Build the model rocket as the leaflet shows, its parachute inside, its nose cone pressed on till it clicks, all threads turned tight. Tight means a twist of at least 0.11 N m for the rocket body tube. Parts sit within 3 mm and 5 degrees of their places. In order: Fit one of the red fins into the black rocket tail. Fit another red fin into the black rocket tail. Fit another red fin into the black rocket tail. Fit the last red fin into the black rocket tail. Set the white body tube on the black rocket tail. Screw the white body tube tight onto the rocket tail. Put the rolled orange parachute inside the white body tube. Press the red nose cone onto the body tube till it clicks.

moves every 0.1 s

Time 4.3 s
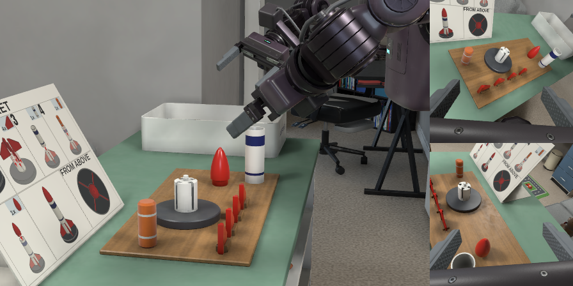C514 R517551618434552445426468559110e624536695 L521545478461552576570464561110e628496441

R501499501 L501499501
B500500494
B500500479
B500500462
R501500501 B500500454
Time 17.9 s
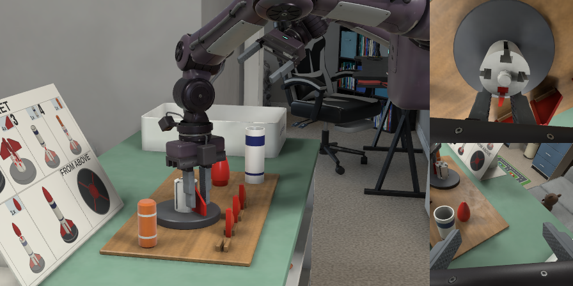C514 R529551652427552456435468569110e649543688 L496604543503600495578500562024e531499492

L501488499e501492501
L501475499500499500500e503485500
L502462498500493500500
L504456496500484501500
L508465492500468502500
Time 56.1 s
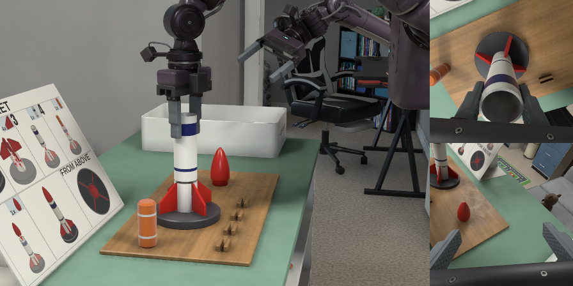C514 R529551652427552456435468569110e649543688 L490570550500600499569500572045e538476498

L500499500501558499500e498503501
L500499500501558499500
L500499500501558499500e499501501
L501499500501558499510
L501499500501558499500e501497504
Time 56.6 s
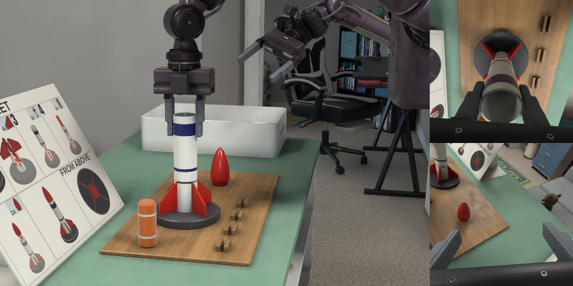C514 R529551652427552456435468569110e649543688 L490570550500600499595500470045e538475498

L501499500501554499500
L501499500501533499500
L501499499500511499500
hold
L501500498
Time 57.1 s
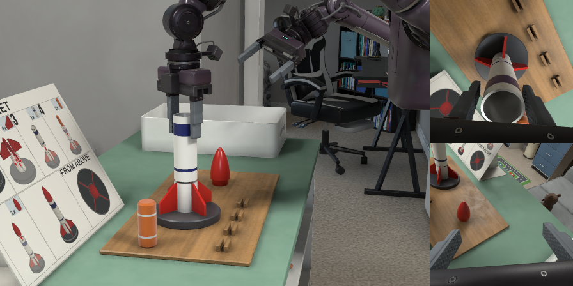C514 R529551652427552456435468569110e649543688 L490570551501600500567499426055e539474499

hold
hold
hold
L501499499500476500500
L501499499500451500500
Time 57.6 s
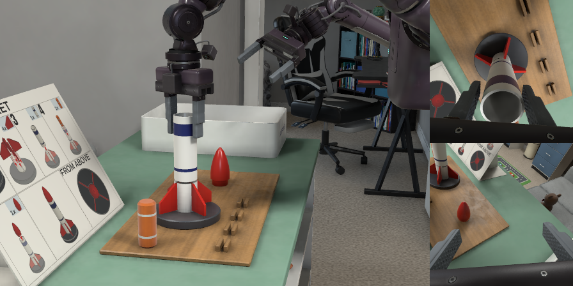C514 R529551652427552456435468569110e649543688 L490570551501600500584499446055e538475498

L501500498500443500500
L501500499500442500500
L501500499499442500500e495511498
L501500499499442500500
L501499499500442500500e498504500
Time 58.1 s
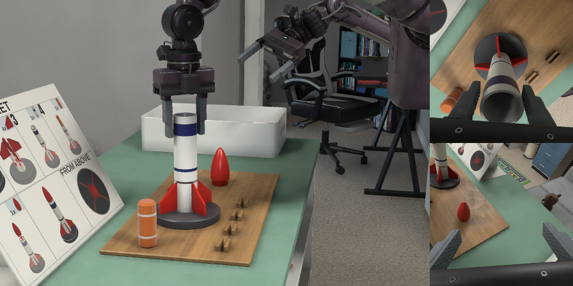C514 R529551652427552456435468569110e649543688 L490570551501600500586499551055e535481495

L501499498500442500500
L501499499499442500500e499500503
L501500499499443500500e499499504
L501499499499442501500e500499503
L501500499500442500500e499502501
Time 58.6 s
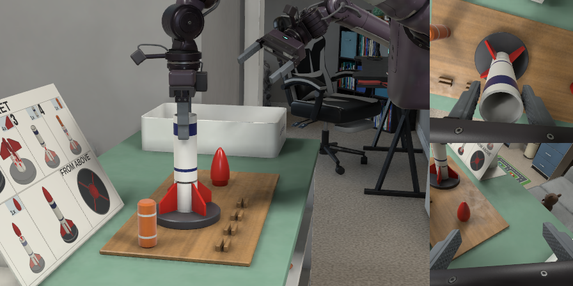C514 R529551652427552456435468569110e649543688 L490570551501600500492500600055e535481495

L501500499500442500500e499500502
L501499499499442500500
L501499499499443500500e499501503
L501500498500442500500e500500502
L501499499500442500500e500499502
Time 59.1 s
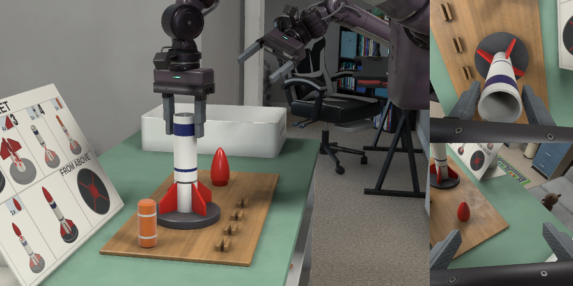C514 R529551652427552456435468569110e649543688 L490570551501600500407501537055e535482495

L501499499499442500500e499501502
L501500499499442500500e500499503
L501500499500442500500e499501502
L501499499500442500500e500499501
L501499498499442500487
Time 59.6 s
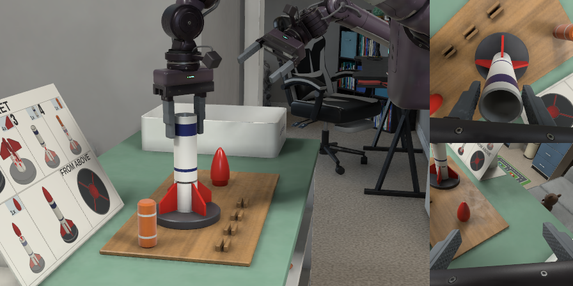C514 R529551652427552456435468569110e649543688 L490570551501600500425501433055e536481495

L501499499499442500500e499501503
L501500499500446500500e500499502
L502500499500467500500
L502500499500493500500
L502500499500523500495
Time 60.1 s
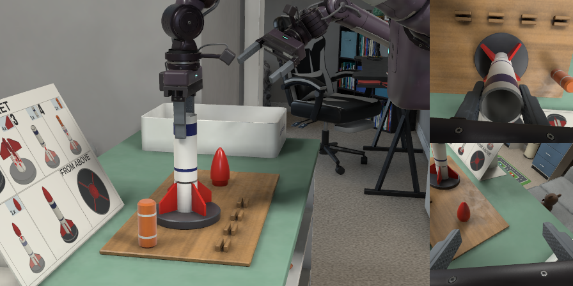C514 R529551652427552456435468569110e649543688 L490570551501600500472500404045e535482495

L502500499501547500500
L501500499501557500500
L501500499501559500500
L501500499501558500500
L501500498501558500500
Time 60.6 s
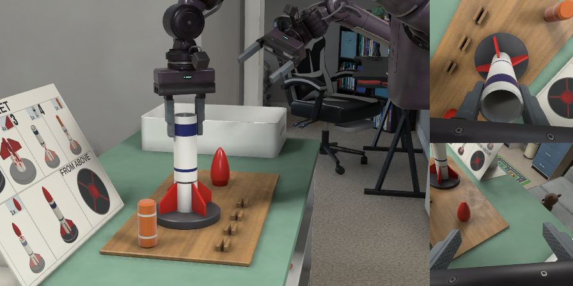C514 R529551652427552456435468569110e649543688 L490570551500600499402500479045e537478497

L501500498501558499500
L501500498501557499500e500498503
L501500498501557499500e498504500
L500500498501558499500
L500500498501558499500e499501503
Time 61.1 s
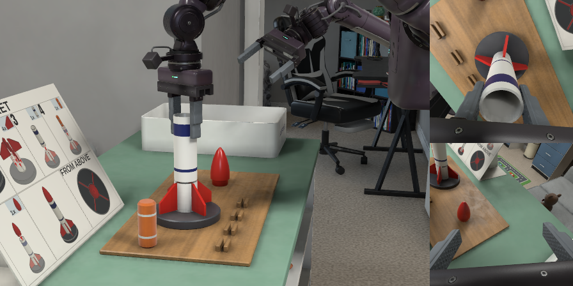C514 R529551652427552456435468569110e649543688 L490570551501600500438501578045e538476498

L500500499500558500500e498502502
L500500499501558500500e498502502
L500500499501558500500e499501502
L499500499501558500500e499501502
L499500499501558500500e498503501
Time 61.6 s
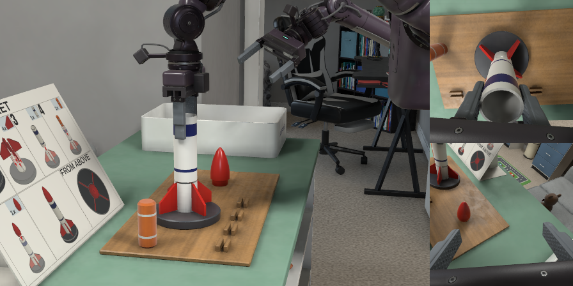C514 R529551652427552456435468569110e649543688 L490571550501600499543500591045e538476498

L500500500501558500500e498503501
L500500500501558500500e499501501
L500500500501558499500e499502501
L500500500501558499500
L500499500501558499500e499502501
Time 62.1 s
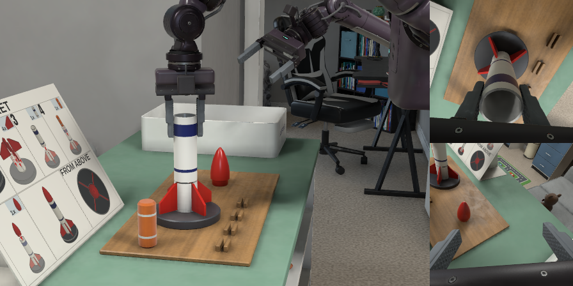C514 R529551652427552456435468569110e649543688 L490571550500600499600500502045e538476498

L501499500501558499510
L501499500501558499500e499500502
L501499500501554499500
L501499500501533499500
L501499499500511499500
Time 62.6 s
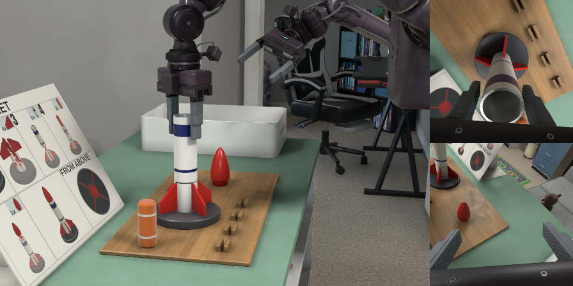C514 R529551652427552456435468569110e649543688 L490571551500600500567500426055e538475498

L502500499
hold
hold
hold
hold
L501499499500476500500
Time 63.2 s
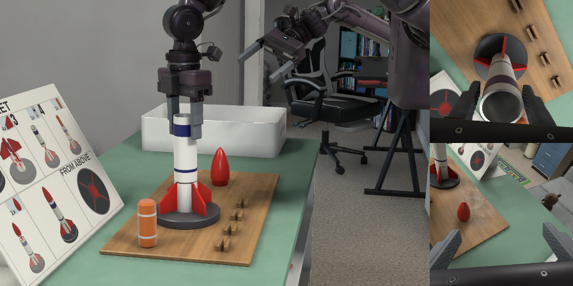C514 R529551652427552456435468569110e649543688 L490571551501600500571499430055e538475498

L500499499500451500500
L500500499500442500500
L501500498499442500500
L501499498499442500500
L501499499500442501500e498505499
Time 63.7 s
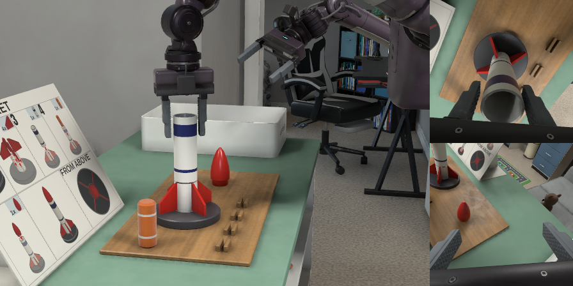C514 R529551652427552456435468569110e649543688 L490571551501600500595499531055e535482495

L501500499500442501500
L502499499500442500500e499501502
L501500499499442500500e499499504
L501499499499443500500e499499504
L501500499500442500500e499501502
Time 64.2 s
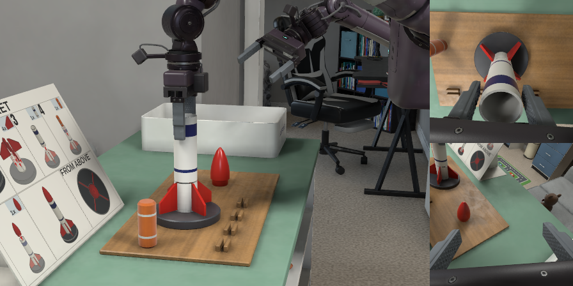C514 R529551652427552456435468569110e649543688 L490571551501600500515500599055e535482495

L501500499500442500500e500499502
L501499499500442500500
L501499499499442500500e499500503
L501500498499442500500e500499503
L501499499499443500500e500499503
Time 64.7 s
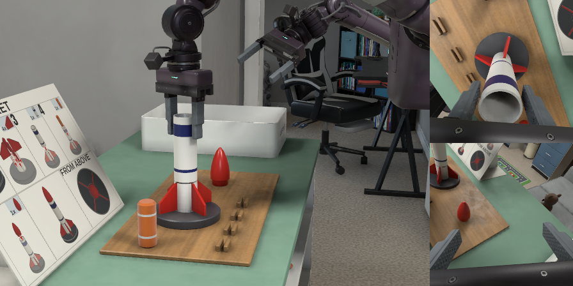C514 R529551652427552456435468569110e649543688 L490571551501600500418501557055e535482495

L501500499500442500500e499502501
L501499499500442500500e499500502
L501499498500442500500e499502501
L501499499499442500500e499500503
L501500499499442500500e498503502
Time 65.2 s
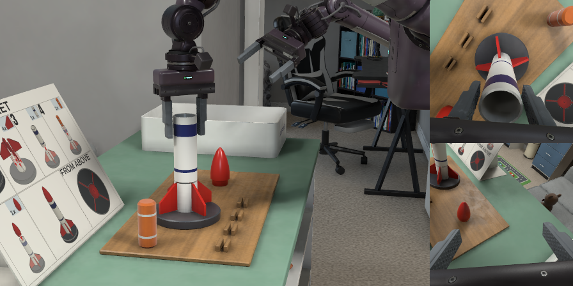C514 R529551652427552456435468569110e649543688 L490571551501600500413501451055e535482495

L501500499500443500487e499500502
L501500498500442500500e499501501
L501499499500446500500e499502502
L501500499500467500500
L501499499500493500500
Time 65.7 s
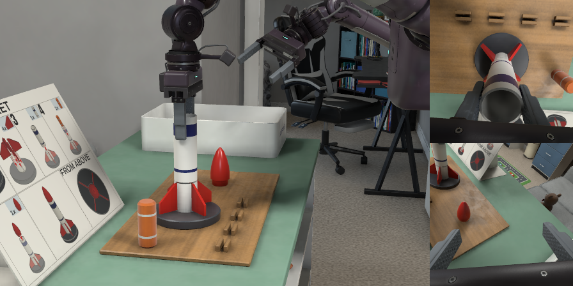C514 R529551652427552456435468569110e649543688 L490571551501600500478500403046e535483495

L501499499500523500495e502491506
L501499499500547500500
L501499499501556500500
L501499499501557500500
L501499499501558500500
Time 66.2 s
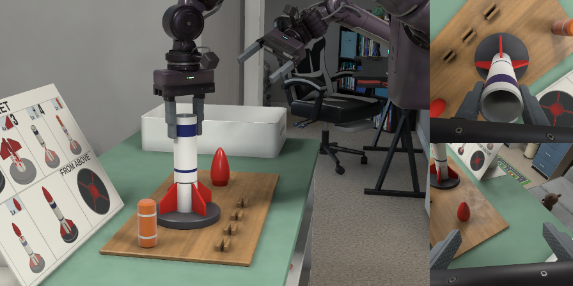C514 R529551652427552456435468569110e649543688 L490571551501600500409500458045e537478497

L501499499501558500500e501497503
L501499499501558500500
L501499499501558499500e499502500
L501499499501558499500
L500499498501558499500e498502501
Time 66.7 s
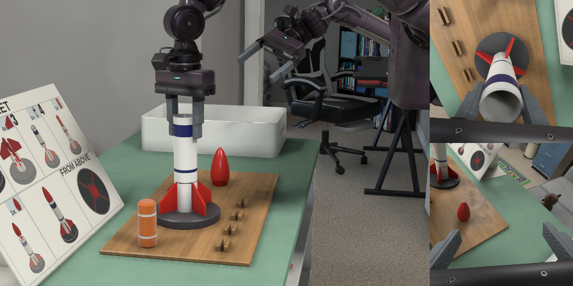C514 R529551652427552456435468569110e649543688 L490571551500600500422501563045e538476498

L500499499501558499500e498503501
L500499499501558499500e499501502
L500499499501558500500e499501502
L500499499501558500500
L500499499501558500500e499501502
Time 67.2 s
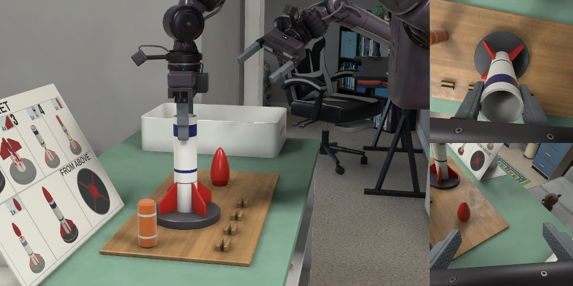C514 R529551652427552456435468569110e649543688 L490571550501600499522500598045e538476498

L500499499501558500500e498503501
L500499499501558500500e499502501
L500499500501558500500e499502501
L500499500501558500500
L500499500502558499500e499501501
